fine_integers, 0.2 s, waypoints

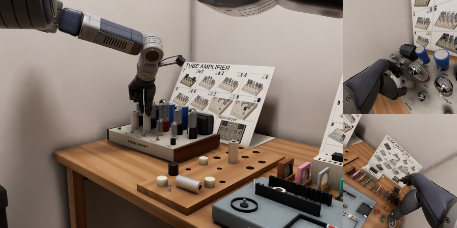R 481 -312 332, 0 0 -100, 100 0 0, 96, tips 15 -12 123, 21 106 124, 4 106 125, -13 107 122, -28 104 102. L 553 424 123, 0 1 -100, -44 -90 -1, 34, tips 15 -22 124, 24 -71 126, 6 -71 125, -10 -41 63, -22 -40 57. Base. Camera -147 -355 342, 71 67 -22, 69 -73 0
48137,-31245,33190,-22198,-22191,11,9600,1496,-1203,12307,2111,10565,12424,395,10633,12532,-1254,10669,12163,-2814,10436,10222,55348,42389,12328,-30476,7136,-31,3362,1473,-2236,12437,2363,-7094,12571,634,-7101,12536,-1009,-4110,6343,-2171,-3969,5685,0,0,0

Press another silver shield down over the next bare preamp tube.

48114,-31265,33195,-22191,-22184,-4,9600,1492,-1200,12307,2112,10562,12425,393,10631,12533,-1256,10666,12164,-2815,10434,10224,55368,42044,15455,-30555,7147,49,3590,1476,-2197,12434,2364,-7186,12571,600,-7257,12571,-1009,-4110,6543,-2171,-3969,5885,-8,4,-1
